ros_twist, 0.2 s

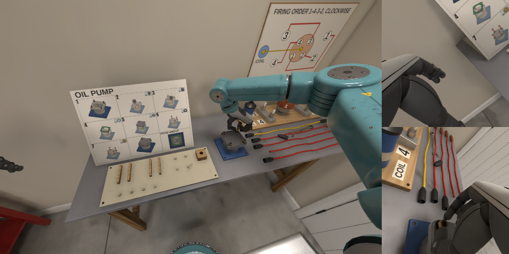R 503 -321 63, 0 0 -100, -48 -88 0, 9, tips 17 29 106, 18 61 108, 7 45 63. L 398 410 151, 0 0 -100, -100 0 0, 96, tips 15 12 123, 21 -106 124, 4 -106 125. Base. Head -14 44. Camera 170 -20 480, 69 -18 -70, -25 -97 0

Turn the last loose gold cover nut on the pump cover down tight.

right_twist: {linear: {x: 0.004, y: -0.007, z: 0.000}, angular: {x: 0.00, y: 0.00, z: 1.28}}
right_gripper: {position: 0.008}
right_thumb: {thumb_x: 0.005, thumb_y: 0.003, thumb_z: 0.000}
right_index: {index_x: 0.001, index_y: 0.005, index_z: 0.000}
right_middle: {middle_x: 0.000, middle_y: -0.001, middle_z: 0.020}
left_twist: {linear: {x: 0.000, y: 0.000, z: 0.000}, angular: {x: 0.00, y: 0.00, z: 0.00}}
left_gripper: {position: 0.096}
left_thumb: {thumb_x: 0.000, thumb_y: 0.000, thumb_z: 0.000}
left_index: {index_x: 0.000, index_y: 0.000, index_z: 0.000}
left_middle: {middle_x: 0.000, middle_y: 0.000, middle_z: 0.000}
cmd_vel: {linear: {x: 0.000, y: 0.000}, angular: {z: 0.00}}
head: {pan: 0.00, tilt: 0.00}
